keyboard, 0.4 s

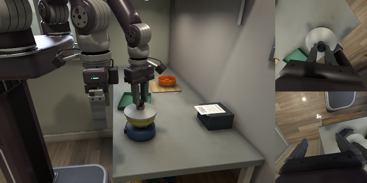R -94 229 391, 0 100 0, -8 0 100, 94. L 2 288 571, 1 100 0, -79 1 -61, 26. Base. Camera 437, -1 41 91, 100 2 0

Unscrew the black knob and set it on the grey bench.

L> a1 z13
